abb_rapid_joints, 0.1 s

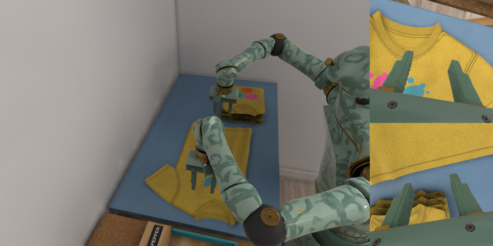R joints 126 38 -108 98 -113 104 -67, 559 -211 905, 3 -9 -100, 100 0 3, 50. L joints 106 36 -81 96 137 -139 22, 561 210 908, 3 20 -98, 100 1 3, 50. Torso joints 185. Base. Camera 464 749 1614, 21 -75 -63, -97 -24 -3
T_ROB_R: MoveAbsJ [125.6,38.4,-107.6,97.5,-112.5,104.5,-66.6], vmax, fine, tool0;
T_ROB_R: g_MoveTo 50.0;
T_ROB_L: MoveAbsJ [106.1,35.9,-80.8,96.2,136.6,-138.8,22.4], vmax, fine, tool0;
T_ROB_L: g_MoveTo 49.7;
Set_torso [184.6];
Set_base [0.0,0.0,0.0];

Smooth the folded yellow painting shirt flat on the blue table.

T_ROB_R: MoveAbsJ [123.7,34.1,-108.4,87.5,-111.3,104.2,-72.4], vmax, fine, tool0;
T_ROB_L: MoveAbsJ [104.5,31.7,-79.5,86.5,133.6,-139.4,16.6], vmax, fine, tool0;
Set_base [0.1,-0.2,0.0];
